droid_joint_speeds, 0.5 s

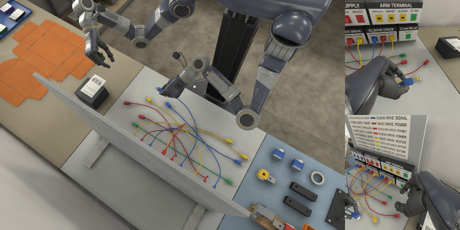R joints 61 47 -10 90 80 -115 -6, 415 -368 272, -1 62 -78, 96 23 17, 11, tips 15 28 124, 15 66 126, 7 44 74, -10 40 66, -21 39 60. L joints 3 44 -94 109 -2 -82 121, 335 -166 99, 6 -60 -80, -100 -10 0, 2, tips 15 -35 124, 15 -61 125, 7 -45 63, -10 -42 56, -22 -42 51. Torso joints 530. Base. Camera 739 180 1056, -31 -23 -92, -54 84 -3

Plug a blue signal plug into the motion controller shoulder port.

[0.00, 0.00, 0.00, 0.00, 0.00, 0.00, 0.00, 0.88, 0.000, 0.000, 0.000, 0.000, 0.000, 0.000, 0.000, 0.000, 0.000, 0.000, 0.000, 0.000, 0.000, 0.000, 0.000, 0.15, 0.17, 0.44, 0.15, 0.13, -0.64, 0.05, 1.00, 0.000, 0.000, 0.000, 0.000, 0.000, 0.000, 0.000, 0.000, 0.000, 0.000, 0.000, 0.000, 0.000, 0.000, 0.000, 0.000, 0.000, 0.000, 0.000]
